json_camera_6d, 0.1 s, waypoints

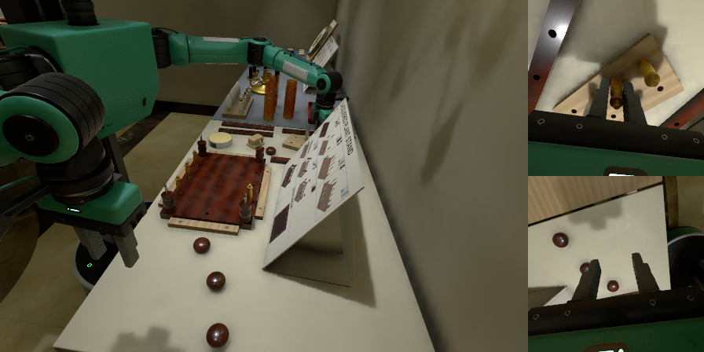R -216 111 383, -5 81 58, -98 -17 14, 43. L 212 -153 1038, -6 81 58, 27 57 -77, 19. Base. Camera 514, 5 -81 -58
{"right": {"position": [-0.216, 0.111, 0.383], "rotation": [-0.214, 0.562, -0.799, -0.976, -0.165, 0.145], "gripper": 0.043}, "left": {"position": [0.212, -0.153, 1.038], "rotation": [0.960, -0.116, 0.255, 0.274, 0.572, -0.773], "gripper": 0.019}, "base": [0.000, 0.000, 0.000]}

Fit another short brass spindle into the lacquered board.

{"right": {"position": [-0.216, 0.112, 0.383], "rotation": [-0.204, 0.562, -0.802, -0.977, -0.163, 0.135], "gripper": 0.043}, "left": {"position": [0.212, -0.154, 1.037], "rotation": [0.960, -0.126, 0.249, 0.275, 0.577, -0.769], "gripper": 0.000}, "base": [0.000, 0.000, 0.000]}
